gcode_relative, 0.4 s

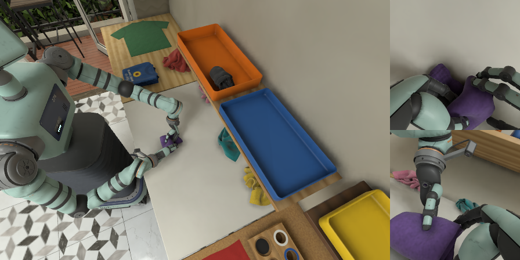R 497 -57 818, 24 53 -82, 89 21 40, 72, tips 12 -3 104, 18 82 105, 4 81 105. L 493 -12 818, -62 -62 -49, -53 -13 84, 11, tips 13 -28 104, 18 -52 104, 4 -53 104. Base. Camera 586 -464 1696, 6 50 -86, 100 -10 1

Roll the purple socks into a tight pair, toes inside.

T1 G91 G1 X1.1 Y1.4 Z-9.0 A-0.8 B1.1 C0.0 S59.7
T1 M100 (thumb) 0.1 9.5 0.5
T1 M100 (index) -0.5 -4.6 0.6
T1 M100 (middle) 0.0 -1.8 0.0
T2 G91 G1 X0.0 Y0.0 Z0.0 A0.0 B0.0 C0.0 S0.2
